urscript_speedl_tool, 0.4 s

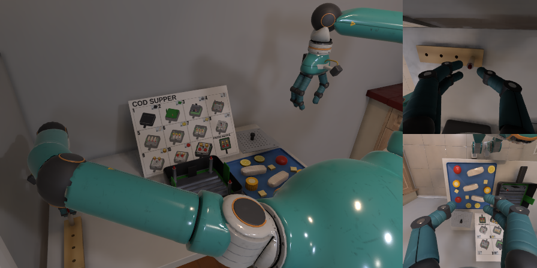R 322 353 777, 0 100 0, -88 0 -47, 50, tips 0 -34 146, 12 33 147, -12 33 147. L -391 623 607, 0 99 -13, -38 12 92, 25, tips 0 22 145, 12 -21 147, -12 -20 147. Base. Camera 712, 0 52 86, 100 0 0

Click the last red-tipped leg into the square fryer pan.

speedl(in_tool([0.000, 0.000, 0.000, 0.00, 0.00, 0.00]), a=5) # right
rq_move(154) # right
set_thumb([0.000, 0.000, 0.000]) # right
set_index([0.000, 0.000, 0.000]) # right
set_middle([0.000, 0.000, 0.000]) # right
speedl(in_tool([-0.001, 0.003, 0.019, 0.00, 0.00, 0.00]), a=5) # left
rq_move(205) # left
set_thumb([0.000, 0.000, 0.000]) # left
set_index([0.000, 0.000, 0.000]) # left
set_middle([0.000, 0.000, 0.000]) # left
set_base([0.000, 0.000, 0.000])
